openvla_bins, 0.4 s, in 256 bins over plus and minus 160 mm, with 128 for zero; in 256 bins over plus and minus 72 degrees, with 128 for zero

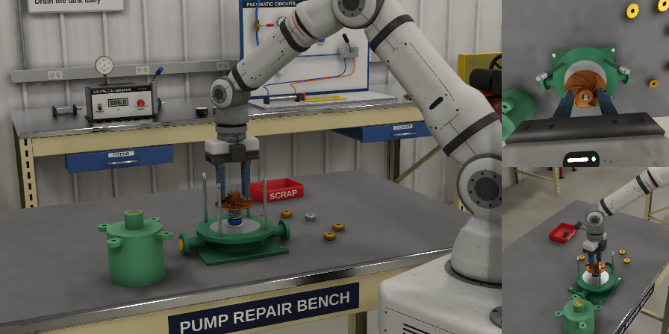R -38 55 1573, 3 97 23, 93 -11 35, 44. Camera 544, -2 -97 -23

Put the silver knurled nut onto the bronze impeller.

145 81 135 128 126 128 103
